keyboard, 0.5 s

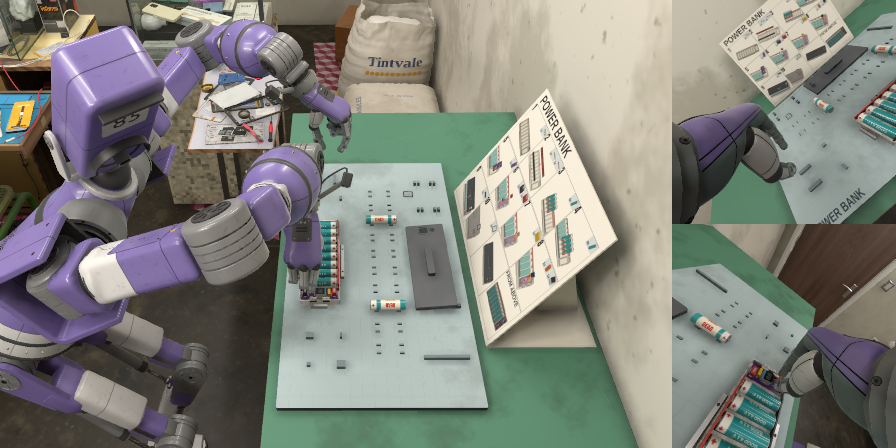R -52 860 769, -1 100 0, 1 0 -100, 0, tips 15 38 125, 16 58 125, 6 44 69, -10 41 61. L -16 800 1108, 0 100 -1, -98 0 18, 13, tips 15 -27 124, 15 -66 125, 6 -43 74, -10 -40 66. Base. Camera 911, -1 68 73, 100 1 0

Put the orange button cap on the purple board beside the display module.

R> f10 s2 thumb 1 0 0 index -1 1 1 L> x1
